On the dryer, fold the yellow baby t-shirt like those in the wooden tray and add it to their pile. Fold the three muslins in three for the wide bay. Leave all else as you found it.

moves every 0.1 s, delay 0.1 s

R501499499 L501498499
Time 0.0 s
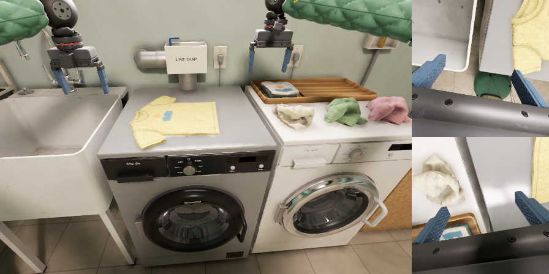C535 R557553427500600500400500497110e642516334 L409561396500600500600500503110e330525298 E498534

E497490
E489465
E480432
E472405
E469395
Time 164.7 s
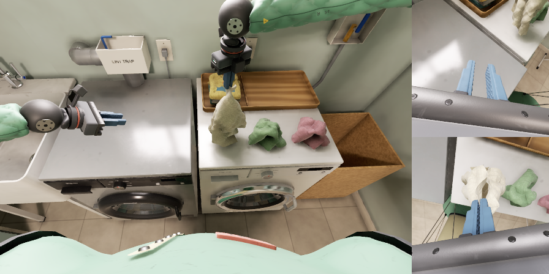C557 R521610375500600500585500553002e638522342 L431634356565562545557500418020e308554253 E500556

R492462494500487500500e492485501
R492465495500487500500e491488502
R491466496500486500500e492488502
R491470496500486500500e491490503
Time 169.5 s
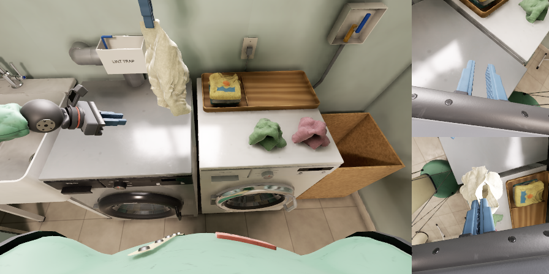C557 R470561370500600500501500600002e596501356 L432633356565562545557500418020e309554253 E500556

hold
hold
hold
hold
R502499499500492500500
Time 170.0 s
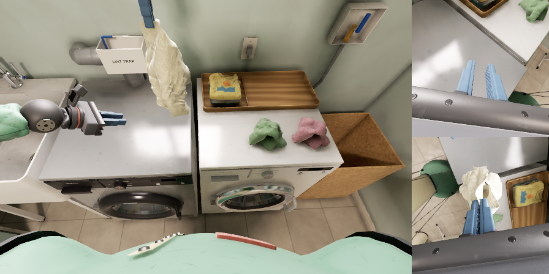C557 R470561370500600500501500600002e596501356 L432633356565562545557500418020e309554253 E500556

R502500499500484500500
R501501499500480500500
R501502499500480500500e494509505
R501503499500480500500
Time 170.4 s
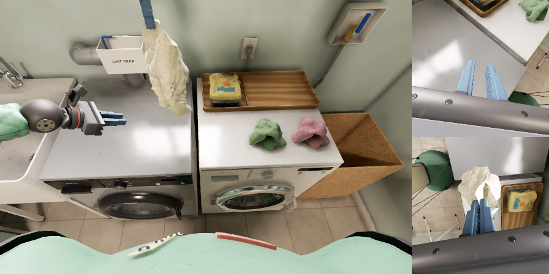C557 R470562370500600500476500597002e596504357 L432634356565562545557500418020e309554253 E500556

R501505499500480500500
R502506499500481500500
R502507499501481500500
R502507499501481500500
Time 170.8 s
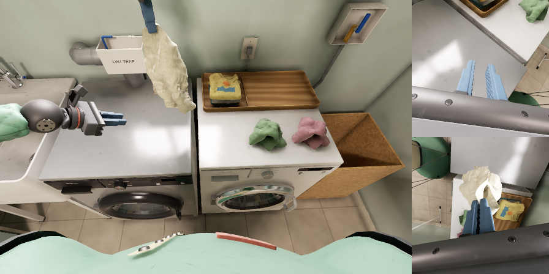C557 R470565371500600500450500586002e596509358 L432634356565562545557500418020e309554253 E500556

R501508499500480500500
R501509499500480500500
R501509499500480500500
R501510500500481500500
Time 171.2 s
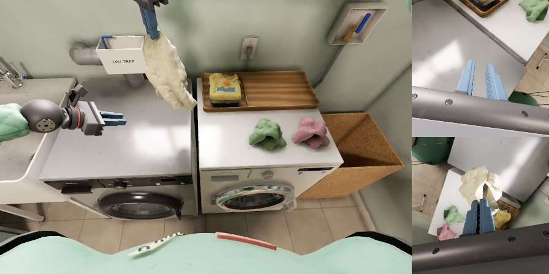C557 R470570371500600500427500569002e596514360 L432634356565562545557500418020e309554253 E500556

R501511500500481500500e497512504
R501511500500481500500
R502510499500480500500
R501510499500480501500
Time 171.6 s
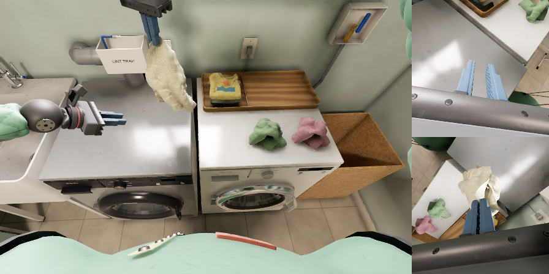C557 R470574371500600500413500549002e596516360 L432633356565562545557500418020e309554253 E500556

R501511500500481501500
R501511500500481500500
R502511500500480500500
R501510500500480500500
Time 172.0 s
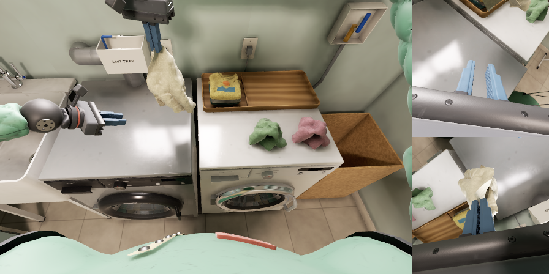C557 R470579372500600500403500523002e596522362 L432633356565562545557500418020e309554253 E500556

R501510500500480500500
R501509499501481500500
R502508499501481500500e495510503
R502507500500480500500e495509503
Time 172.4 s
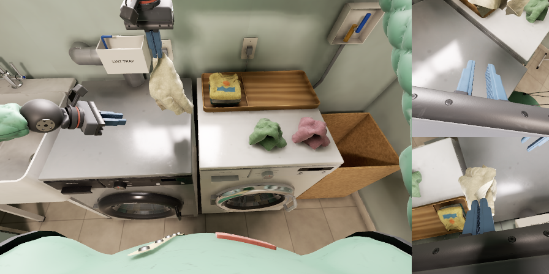C557 R470584372500600500400500491002e596527363 L432633356565562545557500418020e309554253 E500556

R501507500500480500500e494510503
R501507499500481500500e494511503
R501505499500481500500e497509502
R501503499500481501500
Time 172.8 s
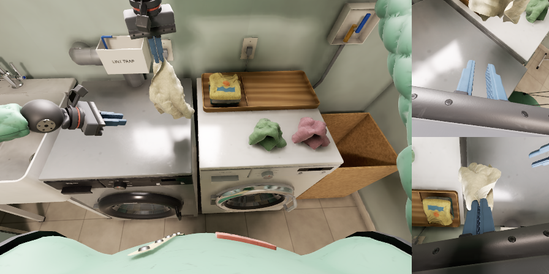C557 R470587372500600500407500463002e596530363 L432634356565562545557500418020e309554253 E500556

R501503499500481500500
R501501499500480500500
R501500499500482500500
R502500499500489500500
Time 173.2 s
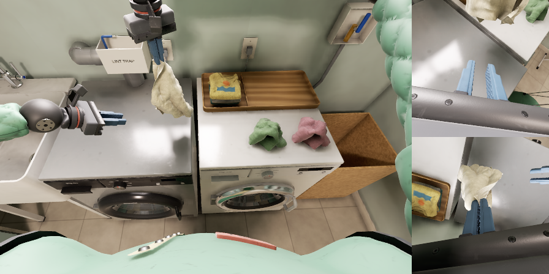C557 R470588373500600500420500439002e596532363 L432633356565562545557500418020e309554253 E500556

hold
R501499498500499500500
R501498498
hold
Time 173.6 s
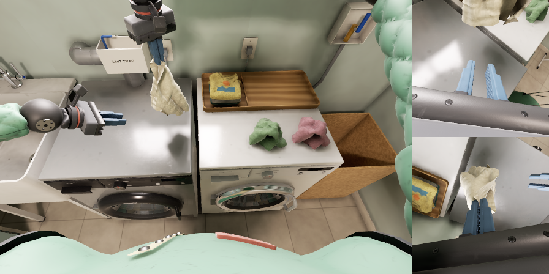C557 R470589372500600500423500436002e596532364 L432633356565562545557500418020e309554253 E500556

hold
hold
hold
hold
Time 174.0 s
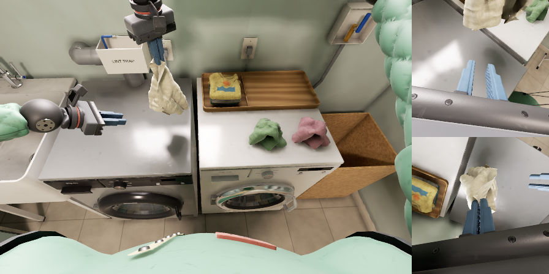C557 R470589373500600500423500436002e596532364 L432633356565562545557500418020e309554253 E500556

hold
hold
hold
hold
